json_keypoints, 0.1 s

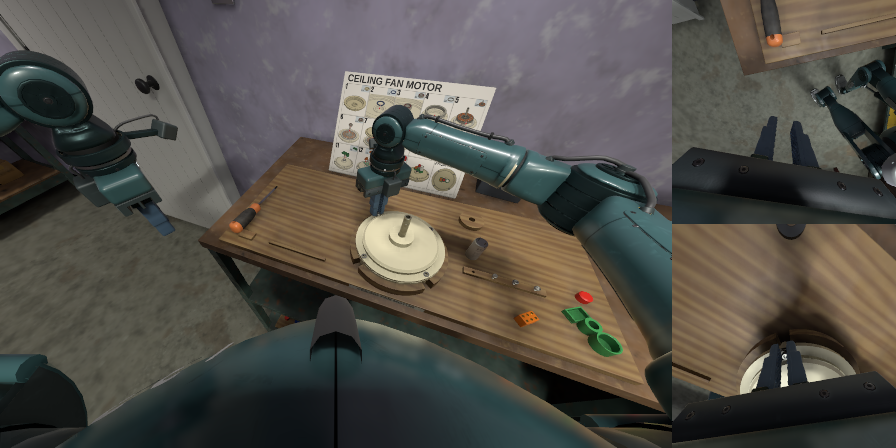R 513 -104 69, -1 0 -100, 40 -92 -1, 10. L 370 303 174, 1 0 -100, -71 -71 0, 20. Base. Head 0 48. Camera 108 0 464, 67 0 -74, 0 -100 0
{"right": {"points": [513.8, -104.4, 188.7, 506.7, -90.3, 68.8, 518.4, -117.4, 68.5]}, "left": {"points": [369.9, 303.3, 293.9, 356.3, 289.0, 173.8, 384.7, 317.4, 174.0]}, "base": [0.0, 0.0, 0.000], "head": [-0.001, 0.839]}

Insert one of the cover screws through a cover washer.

{"right": {"points": [513.8, -104.4, 188.5, 503.9, -83.9, 68.7, 521.3, -123.8, 68.4]}, "left": {"points": [369.9, 303.3, 293.9, 356.3, 288.9, 173.9, 384.8, 317.3, 174.0]}, "base": [0.0, -0.1, -0.001], "head": [-0.002, 0.837]}
